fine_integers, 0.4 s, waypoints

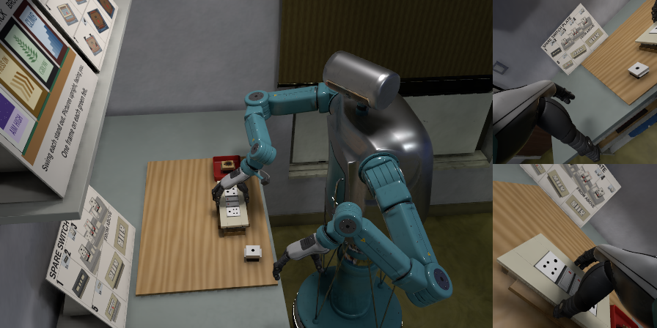R 496 -18 888, -1 -3 -100, 100 -3 0, 86, tips 14 -4 124, 21 96 125, 4 98 125. L 353 417 1011, 0 0 -100, -100 0 0, 96, tips 15 12 123, 21 -106 124, 4 -106 125. Base. Camera 594 1279 2048, -9 -79 -61, -99 11 1
49620,-1751,88803,22411,21757,-399,8588,1434,-374,12417,2095,9644,12523,377,9784,12547,35323,41747,101089,22213,-22215,-2,9600,1513,1198,12309,2122,-10567,12424,411,-10620,12530,0,0,0

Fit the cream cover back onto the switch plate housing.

49648,-1740,88043,22290,21574,-94,7121,1674,3169,12387,2030,6997,12530,400,8872,12537,35313,41754,101079,22210,-22218,-5,9600,1513,1198,12309,2122,-10567,12424,411,-10620,12530,22,47,3
